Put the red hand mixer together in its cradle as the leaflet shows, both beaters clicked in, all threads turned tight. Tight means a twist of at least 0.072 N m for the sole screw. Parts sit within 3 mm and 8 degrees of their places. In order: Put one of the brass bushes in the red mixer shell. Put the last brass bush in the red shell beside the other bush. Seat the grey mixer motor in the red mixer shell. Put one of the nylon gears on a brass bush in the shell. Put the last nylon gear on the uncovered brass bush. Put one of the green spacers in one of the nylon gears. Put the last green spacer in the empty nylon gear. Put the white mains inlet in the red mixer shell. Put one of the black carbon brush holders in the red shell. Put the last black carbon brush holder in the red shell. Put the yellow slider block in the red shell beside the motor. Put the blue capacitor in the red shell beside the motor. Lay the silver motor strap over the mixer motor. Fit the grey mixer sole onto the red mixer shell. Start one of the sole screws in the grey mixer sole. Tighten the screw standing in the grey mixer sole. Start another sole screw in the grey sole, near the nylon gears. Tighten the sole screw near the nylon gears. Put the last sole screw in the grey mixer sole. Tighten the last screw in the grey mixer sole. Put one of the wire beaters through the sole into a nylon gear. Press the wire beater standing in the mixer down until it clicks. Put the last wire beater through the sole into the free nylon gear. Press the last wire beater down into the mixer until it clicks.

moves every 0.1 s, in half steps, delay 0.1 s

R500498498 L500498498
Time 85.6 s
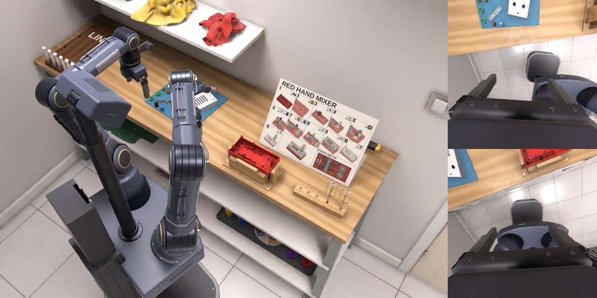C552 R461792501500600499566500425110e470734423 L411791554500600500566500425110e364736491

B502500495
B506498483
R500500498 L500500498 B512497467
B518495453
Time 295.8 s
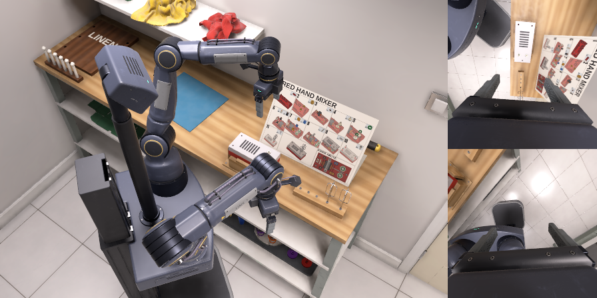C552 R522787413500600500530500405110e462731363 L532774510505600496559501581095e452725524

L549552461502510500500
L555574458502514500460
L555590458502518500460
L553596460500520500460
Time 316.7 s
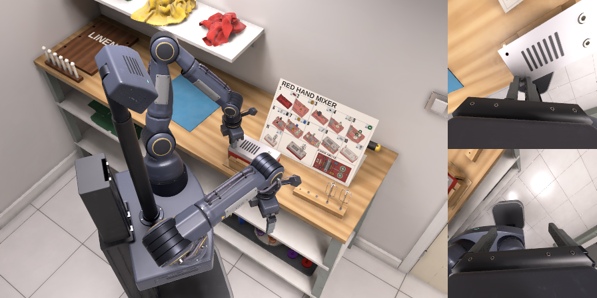C552 R522787413500600500530500405110e462731364 L501841523500600500554500416014e445728536

L498498500500388500500
L498498500500390500500
L498498500500390500500
L498500500500390500500
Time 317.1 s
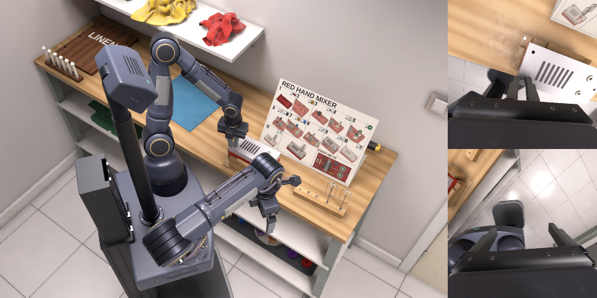C552 R522787413500600500530500405110e462731364 L501841523500600500599500484014e446727533

L498500500500390498500
L498498500500388498500
L498498500500398500486
L498500500500436500500
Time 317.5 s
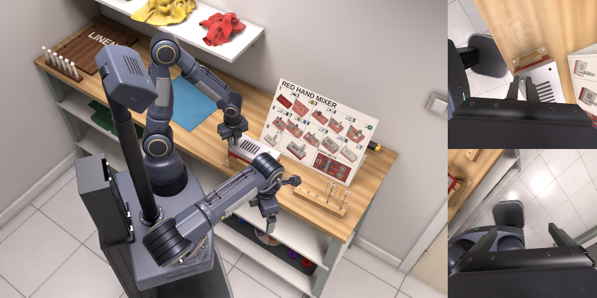C552 R522787413500600500530500405110e462731364 L501841523500600500578500562014e446726530

L498500500
hold
hold
hold
hold
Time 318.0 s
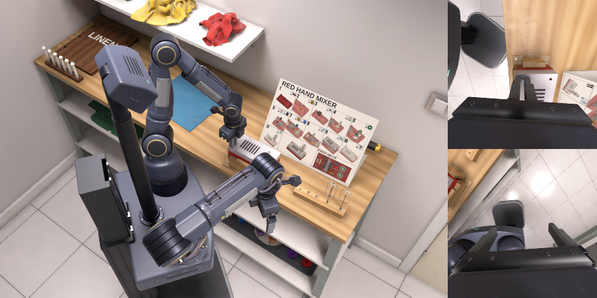C552 R522787413500600500530500405110e462731364 L501841523500600500566500575008e447726530

hold
hold
L496500501
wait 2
L496500501500546500500
L496500499500592500500e497506516
L496500499500610500500
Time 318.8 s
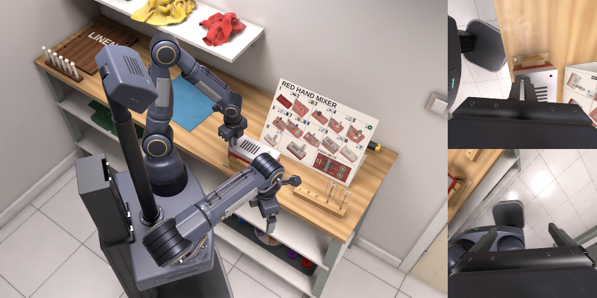C552 R522787413500600500530500405110e462731364 L501841523500600500587500549008e446727532

L498500502500606500500
L498500502500578500500
L498500500500550500500
L498500500500540500500
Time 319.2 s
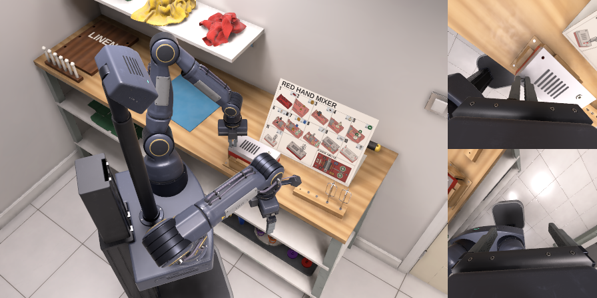C552 R522787413500600500530500405110e462731364 L501841523500600500600500491008e446727534

L498500500500538500500
L498500500500536500500
L498500500500540500500
L498500500500566500500
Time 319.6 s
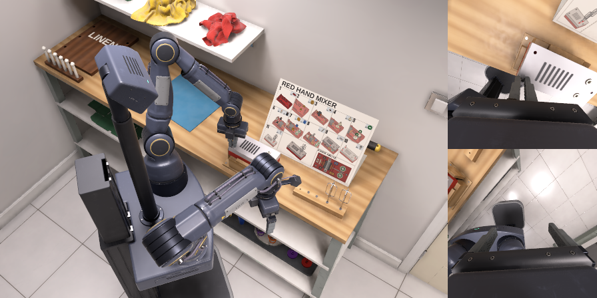C552 R522787413500600500530500405110e462731364 L501841523500600500594500466008e445728534

L498500500500594500500
L498500500500608500500
L498500500500610500500
L498500500500610500500
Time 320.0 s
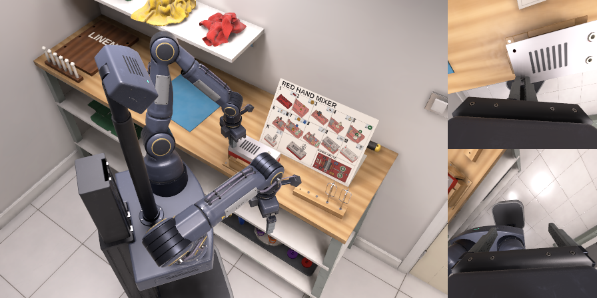C552 R522787413500600500530500405110e462731364 L501841523500600500541500409008e445728536

L498500500500612500500
L498500500500610500500
L498500500500610500500
L498500500500612500500
